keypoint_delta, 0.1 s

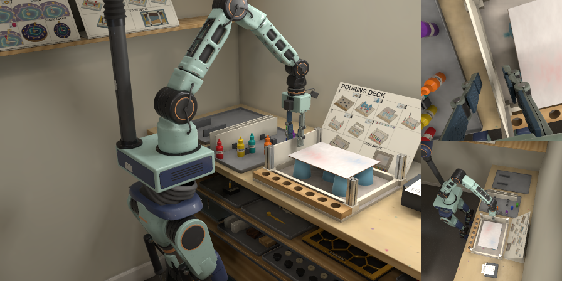R 296 674 1678, 0 100 0, 62 0 -79, 41. Base. Camera 1647, -1 37 93, 100 4 0

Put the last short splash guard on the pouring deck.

R500495500 B500500500
